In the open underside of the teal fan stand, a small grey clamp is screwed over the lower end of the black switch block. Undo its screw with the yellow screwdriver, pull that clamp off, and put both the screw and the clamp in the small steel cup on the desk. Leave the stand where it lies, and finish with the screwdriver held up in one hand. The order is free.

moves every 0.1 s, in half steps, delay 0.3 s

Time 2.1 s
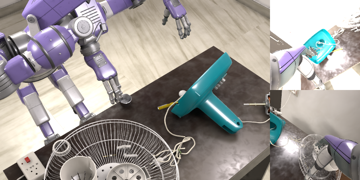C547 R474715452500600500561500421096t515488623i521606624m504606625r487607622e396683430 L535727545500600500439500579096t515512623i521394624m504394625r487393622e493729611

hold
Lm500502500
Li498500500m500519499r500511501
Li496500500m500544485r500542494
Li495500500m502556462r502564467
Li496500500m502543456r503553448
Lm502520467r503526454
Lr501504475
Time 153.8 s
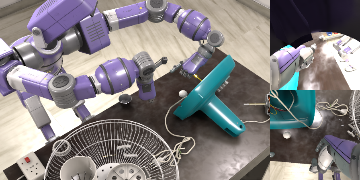C547 R506764495489567573517574435016t517525606i517568607m506544574r490540566e435719452 L545778524465594498559523577000t554400578i523454556m505456552r487458548e518723576

L495492489465484525500
L494488487468480526500
L494484487469480528500
L496482486470480530500
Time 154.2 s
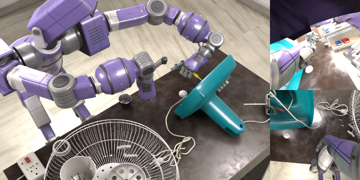C547 R506764495489567573517574435016t517525606i517568607m506544574r490540566e435719452 L544777521453584473547550573000t554400578i523454556m505456552r487458548e518728576

L498480486470478531500
L499480483472478530500
L500478485472478530500
L500478487474478530500
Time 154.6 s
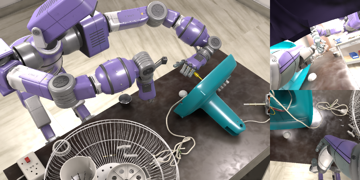C547 R506764495489567573517574435016t517525606i517568607m506544574r490540566e435719452 L543772516441561447520575563000t554400578i523454556m505456552r487458548e518731578

L502482490480482524500
L503486492486486517500
L503492497492492510500
hold
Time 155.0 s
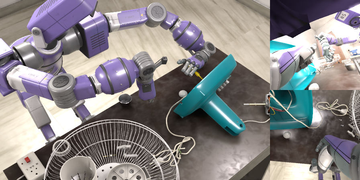C547 R506764495489567573517574435016t517525606i517568607m506544574r490540566e435719452 L543767513440539430496586551000t554400578i523454556m505456552r487458547e517734580

hold
L497502503508506494500
L496506506518512487500
L496506506521516484500
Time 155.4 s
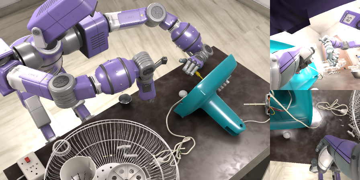C547 R506764495489567573517574435016t517525606i517568607m506544574r490540566e435719452 L543766513440536429493587549000t554400578i523454556m505456552r487458547e516734581

L499504507520516486500
L496500506514510491500
L494496507
L491496509503502497500
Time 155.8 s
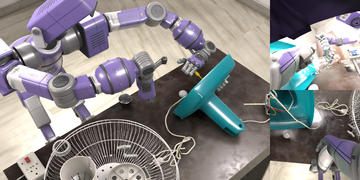C547 R506764495489567573517574435016t517525606i517568607m506544574r490540566e435719452 L542768515437551442508579561000t554400578i523454556m505456552r487458547e517732579

L491500513506506493500
L495512518517518479500
L502524523531530462500
L510534531546542441500
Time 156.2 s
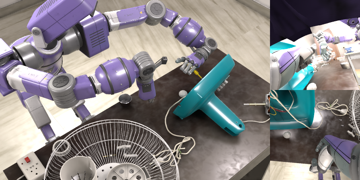C547 R506764495489567573517574435016t517525606i517568607m506544574r490540566e435719452 L540768517438557446514576564000t554400578i523454556m505456552r487458547e516731582

L517538541558550429500
L526532543563552422500
L535522541565550421500
L540506539570550423500
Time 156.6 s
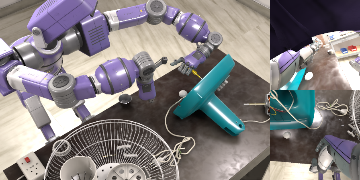C547 R506764495489567573517574435016t517525606i517568607m506544574r490540566e435719452 L544777526461591490561534572000t554400578i523454556m505456552r487458547e518725578

L541492536574546426500e500460485
L539478528575544428500e502460475
L538468520575544430500e503458463
L535462513575544430500
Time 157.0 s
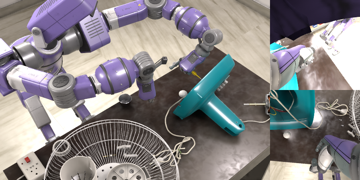C547 R506764495489567573517574435016t517525606i517568607m506544574r490540566e435719453 L553778536512592538582469549000t554400578i523454556m505456552r487458547e517716575

L531460505575544430500
L526458495575546430500
L523456487574546431500e496452411
L516462482564542437500
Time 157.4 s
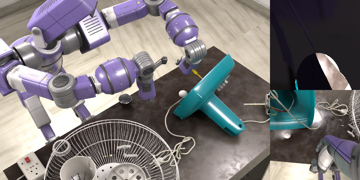C547 R506764496489567573517574435016t517525606i517568607m506544574r490540566e435719453 L564767540571532563552416485000t554400578i523454556m505456552r487458547e518707567

L509468481553534449500
L506480484540526464500
L503486488527518477500
L499492494514510487500
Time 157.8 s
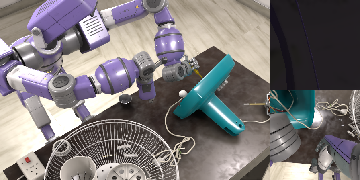C547 R506764495489567573517574435016t517525606i517568607m506544574r490540566e435719453 L568757536587477544508419442000t554400578i523454556m505456552r487458547e517701549

hold
hold
hold
hold
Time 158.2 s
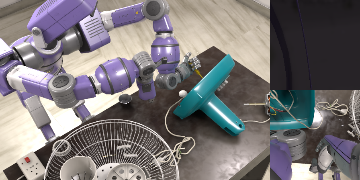C547 R506764495489567573517574435016t517525606i517568607m506544574r490540566e435719452 L568755534587463532494427432000t554400578i523454556m505456552r487458547e517701544

L500504500499498503500
L500506500497498503500
hold
L502502499
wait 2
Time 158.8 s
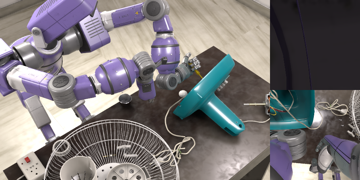C547 R506764495489567573517574435016t517525606i517568607m506544574r490540566e435719452 L568756534587464533496426433000t554400578i523454556m505456552r487458547e517701544

hold
L500502500499498503500
L500504500497498503500
L500504500495498504500
L503504501494496505500
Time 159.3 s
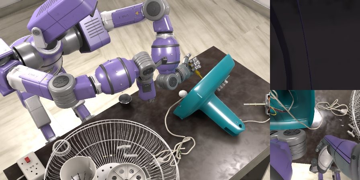C547 R506764495489567573517574435016t517525606i517568607m506544574r490540566e435719452 L568756534587465534496426433000t554400578i523454556m505456552r487458547e517701544

L503506503492496506500
L502506504492496506500
L501506502492496506500
L501506502493496508500
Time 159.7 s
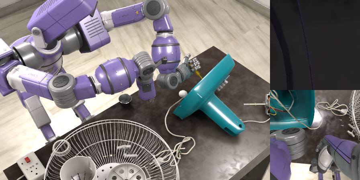C547 R506764495489567573517574435016t517525606i517568607m506544574r490540566e435719452 L569757534588470537501423436000t554400578i523454556m505456552r487458547e517701545

L503504501494496505500
hold
L500502500498498501500
hold
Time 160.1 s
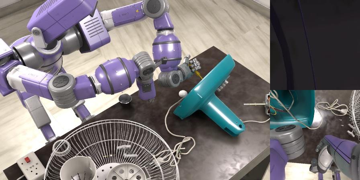C547 R506764496489567573517574435016t517525606i517568607m506544574r490540566e435719452 L569759535588476541506420441000t554400578i523454556m505456552r487458547e517701548

hold
hold
L502496499504502498500
L501494497506504495500
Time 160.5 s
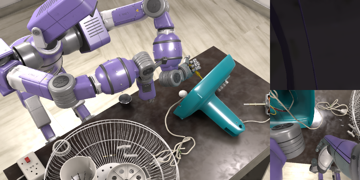C547 R506764495489567573517574435016t517525606i517568607m506544574r490540566e435719452 L569759535588477542507419441000t554400578i523454556m505456552r487458547e517701548

L500494496509504491500
L500494496509504491500
L501494497507504492500
L501494497508504494500
L500496496508504494500
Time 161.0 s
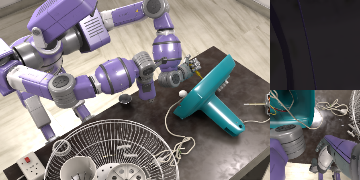C547 R506764495489567573517574435016t517525606i517568607m506544574r490540566e435719452 L569757534588470538501423437000t554400578i523454556m505456552r487458547e517701545

L500496496506502495500
L500498500501500497500
L501502502496498502500
hold
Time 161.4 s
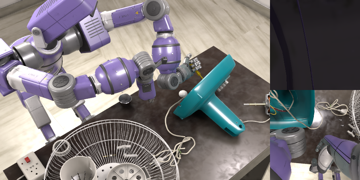C547 R506764495489567573517574435016t517525606i517568607m506544574r490540566e435719452 L569756533587465534496426433000t554400578i523454556m505456552r487458547e517702543

hold
hold
L501502502497498503500
L499504503493496508500
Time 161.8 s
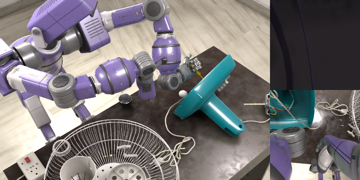C547 R506764495489567573517574435016t517525606i517568607m506544574r490540566e435719452 L569756533587466535497425434000t554400578i523454556m505456552r487458547e517702543

L500508504488492512500
L501510506485490516500
L501512506482488519500
L499512507482488519500
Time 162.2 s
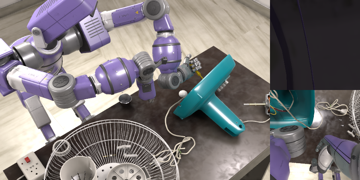C547 R506764495489567573517574435016t517525606i517568607m506544574r490540566e435719452 L569758534588474541505421439000t554400578i523454556m505456552r487458547e517701545

L499512507482488517500
L499512507483488517500
L498512505484488518500
L498512505482488519500
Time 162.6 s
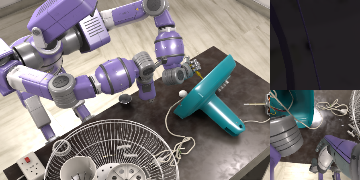C547 R506764495489567573517574435016t517525606i517568607m506544574r490540566e435719452 L569761536586491550520416451000t554400578i523454556m505456552r487458547e517701551

L495512504482488517500
L495512504483488517500
L495512503483488517500
L495512503482488517500
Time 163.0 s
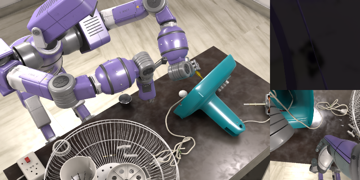C547 R506764495489567573517574435016t517525606i517568607m506544574r490540566e435719452 L568764537581509558536414464000t554400578i523454556m505456552r487458547e518702555

L495510503482488517500
L494510501483488517500
L494512501483488517500
L494512501482488517500
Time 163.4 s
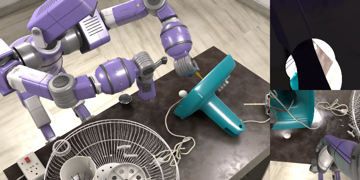C547 R506764495489567573517574435016t517525606i517568607m506544574r490540566e435719452 L567767538575525562547415477000t554400578i523454556m505456552r487458547e518703559

L494510501482490517500
L494510501482490517500
L493510499482488517500
L493512499482488517500
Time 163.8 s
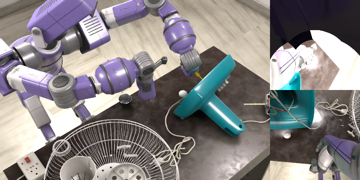C547 R506764496489567573517574435016t517525606i517568607m506544574r490540566e435719452 L565770538565542563559420493000t554400578i523454556m505456552r487458547e518705562

L492512497482488517500
L492510497482488517500
L492510497482490517500
L494510496479490516500
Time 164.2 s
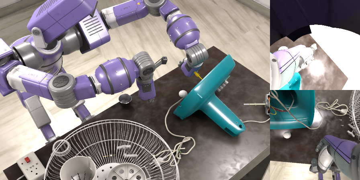C547 R506764496489567573517574435016t517525606i517568607m506544574r490540566e435719452 L563773538552560561570429510000t554400578i523454556m505456552r487458547e518707565

L491508495479488516500
L491508495482488517500
L491508495482490517500e501518513
L490508493481490516500
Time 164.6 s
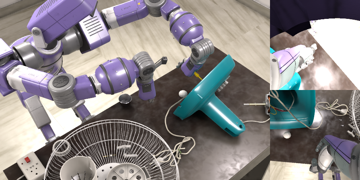C547 R506764496489567573517574435016t517525606i517568607m506544574r490540566e435719452 L561776537541572556576439524000t554400578i523454556m505456552r487458547e518709568

L490508493481488516500
L490506493481488516500
L492506493481490516500
L490506493482490517500
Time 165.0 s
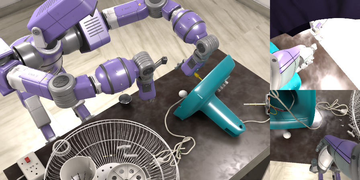C547 R506764495489567573517574435016t517525606i517568607m506544574r490540566e435719452 L558778535525585547580455539000t554400578i523454556m505456552r487458547e518713570

L490506493480488518500
L490504492479488516500
L491504491481490516500
L491502491481490516500
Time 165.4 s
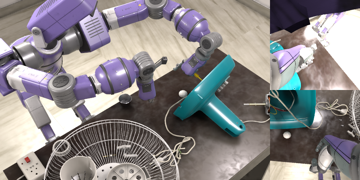C547 R506764495489567573517574435016t517525606i517568607m506544574r490540566e435719452 L555780533510593536581471551000t554400578i523454556m505456552r487458547e518715571

L491502491481488516500
L490502492480488518500
L491500491480488518500
L491500491482488517500
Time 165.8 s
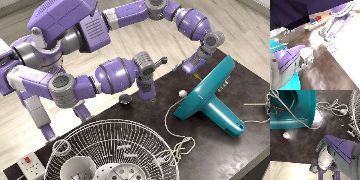C547 R506764495489567573517574435016t517525606i517568607m506544574r490540566e435719452 L553781531497597523579488560000t554400578i523454556m505456552r487458548e519717573

L491498491482488517500
L491496491482488517500
L491496491482486517500
L493496490482486517500
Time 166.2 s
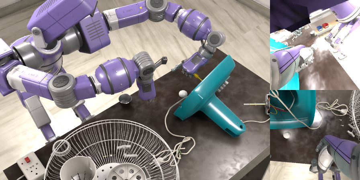C547 R506764495489567573517574435016t517525606i517568607m506544574r490540566e435719452 L550780528482598510575507566000t554400578i523454556m505456552r487458548e519720573

L493494490482488517500
L493494490482488517500
L493494490482486517500
L493494490482486517500
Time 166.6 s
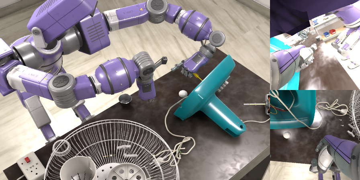C547 R506764495489567573517574435016t517525606i517568607m506544574r490540566e435719452 L548780526470595497568523570000t554400578i523454556m505456552r487458548e519723573

L493492490482486517500
L493492490482488517500
L494492492482488517500
L496492491482486517500
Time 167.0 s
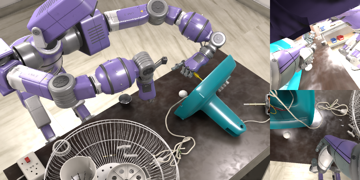C547 R506764495489567573517574435016t517525606i517568607m506544574r490540566e435719452 L546778523459589482557540572000t554400578i523454556m505456552r487458548e519725573

L496490491482486517500
L496490491482486517500
L496490491482486517500
L498490490482486517500
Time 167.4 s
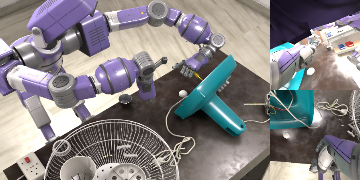C547 R506764495489567573517574435016t517525606i517568607m506544574r490540566e435719452 L544776520449579466543558570000t554400578i523454556m505456552r487458548e519728574

L498488490482486519500
L498488490484486518500
L498488490483486517500
L500488491483484517500
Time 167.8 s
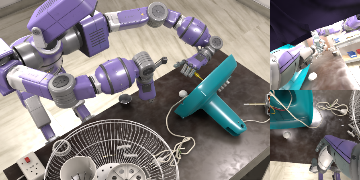C547 R506764495489567573517574435016t517525606i517568607m506544574r490540566e435719452 L543773517442566452527571565000t554400578i523454556m505456552r487458548e518730575

L500486491484484518500
L500486491484486518500
L500486491484486518500
L503486492486486517500
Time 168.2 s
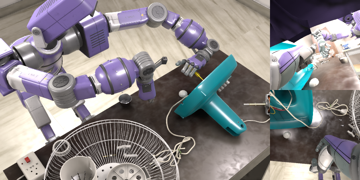C547 R506764495489567573517574435016t517525606i517568607m506544574r490540566e435719452 L543770514440552439510581558000t554400578i523454556m505456552r487458547e518732578

L502488495490488516500
L503490497492490510500
L501494497494494505500
hold
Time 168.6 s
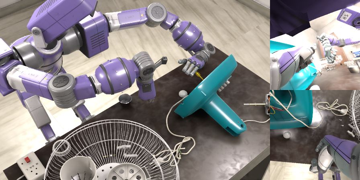C547 R506764495489567573517574435016t517525606i517568607m506544574r490540566e435719453 L543767513440540430496585552000t554400578i523454556m505456552r487458547e517733580

hold
L501500502500500500500
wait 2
L499502503506504495500
L498504505513510490500
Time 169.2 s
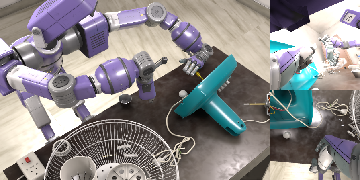C547 R506764495489567573517574435016t517525606i517568607m506544574r490540566e435719453 L543766512440536428493587549000t554400578i523454556m505456552r487458547e517733580

L498504505516512488500
L498502505516512488500
L499502507516512488500
L499504507515512489500
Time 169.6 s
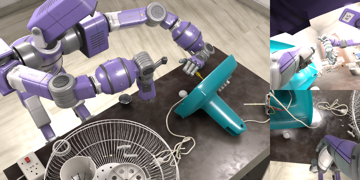C547 R506764495489567573517574435016t517525606i517568607m506544574r490540566e435719453 L543767513439543434499584555000t554400578i523454556m505456552r487458547e517732579

L498500505508508494500
L494496507
L491496509503502497500
L491500513507506490500
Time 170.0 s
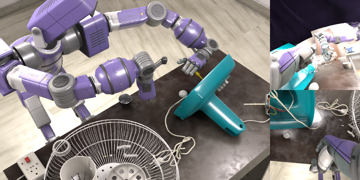C547 R506764495489567573517574435016t517525606i517568607m506544574r490540566e435719453 L543768515437555445511576563000t554400578i523454556m505456552r487458547e518731578

L497512517518518476500
L503526525532532459500
L511534534548544438500e508472479
L520538544560552424500e508464483
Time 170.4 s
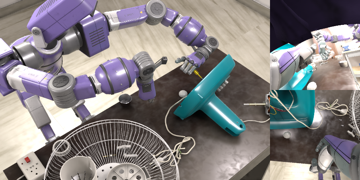C547 R506764495489567573517574435016t517525606i517568607m506544574r490540566e435719452 L541768517438560449517573566000t554400578i523454556m505456552r487458547e517729580

L532532545567554416500e499456489
L537520542570552417500e497458497
L542500538575550419500
L544484533579550424500
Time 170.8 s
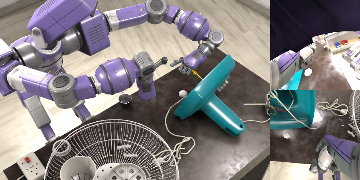C547 R506764496489567573517574435016t517525606i517568607m506544574r490540566e435719453 L545777527466594495565528571000t554400578i523454556m505456552r487458547e518722577

L541470523582548425500
L537464518582546425500
L534460511578546422500e501456453
L528460503576546421500e502468448
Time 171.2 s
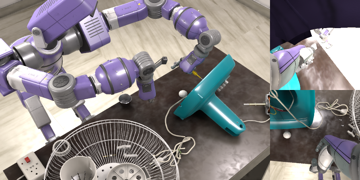C547 R506764495489567573517574435016t517525606i517568607m506544574r490540566e435719453 L556776537528583548580452536000t554400578i523454556m505456552r487458547e518713572

L520464491573546420500e501466427
L515466484570546419500e498464402
L509468481561540428500
L502474481551532439500
